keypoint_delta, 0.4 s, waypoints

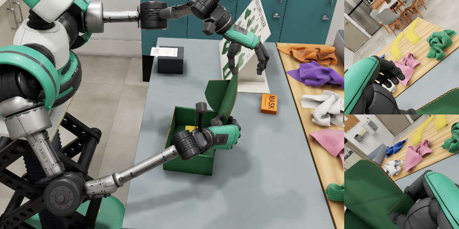R 178 731 961, 12 25 96, 98 12 -16, 3, tips 17 30 123, 21 48 125, 4 47 125, -12 47 120, -27 49 109. L 226 589 1009, 15 99 -3, -97 16 18, 54, tips 15 -12 124, 21 -82 126, 4 -81 126, -13 -82 122, -27 -84 109. Base. Camera 1719, 1 60 80, 100 -2 0

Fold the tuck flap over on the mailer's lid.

R500510501502503498493502499t503538481i498478488m501488493r500497499l500500500 L515542498506500499497500501t500499500i500503500m500502500r500503500l500501500 B500500500
